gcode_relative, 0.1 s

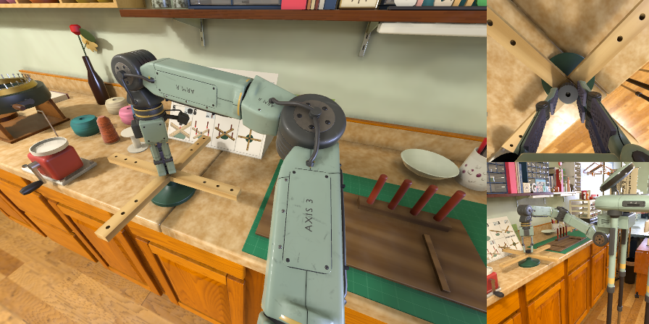R 569 402 99, 0 0 -100, -73 -69 0, 32. Base. Camera 236 33 447, 74 30 -61, 38 -93 0

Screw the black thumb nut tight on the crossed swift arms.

G91 G1 X-0.4 Y-0.2 Z0.0 A-0.1 B0.0 C-6.2 S31.3
